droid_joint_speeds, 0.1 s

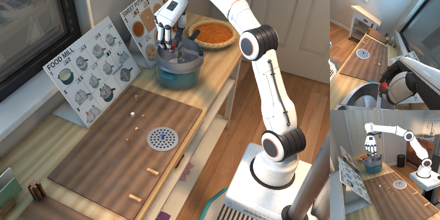R joints 32 30 53 -11 132 -146, 599 -197 223, 0 -1 -100, 31 95 -1, 15, tips 21 49 176, 34 84 178, 9 85 178, -14 61 79, -31 59 72. Torso joints 368. Camera 67 851 999, 34 -63 -70, -88 -47 -1

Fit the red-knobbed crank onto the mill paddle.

[0.00, -0.02, 0.07, 0.04, -0.07, 0.01, 1.00, 0.000, 0.000, 0.000, 0.000, 0.000, 0.000, 0.000, 0.000, 0.000, 0.000, 0.000, 0.000, 0.000, 0.000, 0.000, 0.000]
